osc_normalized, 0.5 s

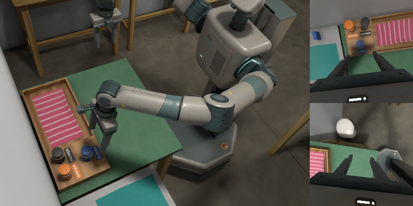R 532 -300 168, 1 0 -100, -100 0 -1, 70. L 764 143 161, 18 0 -98, -1 -100 0, 92. Camera 966 669 1212, -37 -45 -81, -86 48 13

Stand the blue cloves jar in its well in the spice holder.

[-0.002, 0.002, 0.002, 0.000, 0.000, 0.000, -0.09, -0.309, 0.002, 0.126, 0.004, 0.004, -0.001, -0.56]
